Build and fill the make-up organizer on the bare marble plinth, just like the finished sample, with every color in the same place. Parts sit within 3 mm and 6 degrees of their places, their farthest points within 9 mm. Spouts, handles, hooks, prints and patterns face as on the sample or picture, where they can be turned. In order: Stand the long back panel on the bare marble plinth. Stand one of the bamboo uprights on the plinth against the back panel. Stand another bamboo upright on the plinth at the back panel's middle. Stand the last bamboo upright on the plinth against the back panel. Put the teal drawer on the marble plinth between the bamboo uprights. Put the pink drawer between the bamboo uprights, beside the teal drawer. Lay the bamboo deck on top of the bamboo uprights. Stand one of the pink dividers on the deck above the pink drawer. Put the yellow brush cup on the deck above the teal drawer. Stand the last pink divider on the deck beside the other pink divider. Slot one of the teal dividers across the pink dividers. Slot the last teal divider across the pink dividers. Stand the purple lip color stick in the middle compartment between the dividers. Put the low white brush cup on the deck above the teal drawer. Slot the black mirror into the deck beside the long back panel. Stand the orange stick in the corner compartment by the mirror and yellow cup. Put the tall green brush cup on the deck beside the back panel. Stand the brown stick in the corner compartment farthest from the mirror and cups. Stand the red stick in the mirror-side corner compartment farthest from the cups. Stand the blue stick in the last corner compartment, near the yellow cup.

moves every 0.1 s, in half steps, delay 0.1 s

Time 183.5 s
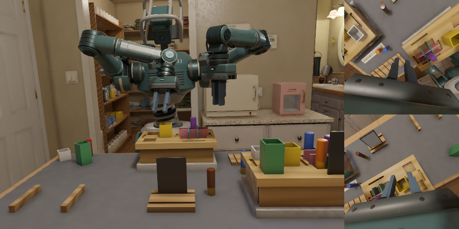C511 R480540475478586455410500543031e417475507 L528533453500600500447500585016e581480503

B501507420
B501506421
B501505426
B500505432
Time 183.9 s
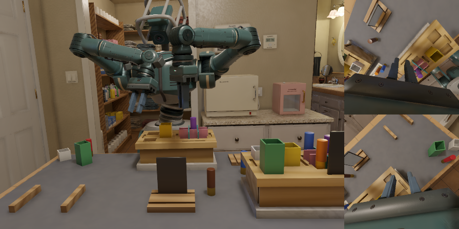C511 R457540480468586461422499563031e404475526 L499533447500600500469500595016e562480484

B500505439
B500505447
B501504456
B500503466
